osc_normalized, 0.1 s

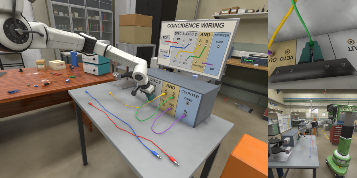R 933 -215 61, 50 -16 -85, 31 95 0, 11. Base. Camera 187 -531 457, 79 48 -39, 54 -84 5

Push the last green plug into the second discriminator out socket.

[0.009, -0.004, 0.000, 0.000, 0.000, 0.000, 1.00, 0.000, 0.000, 0.000]
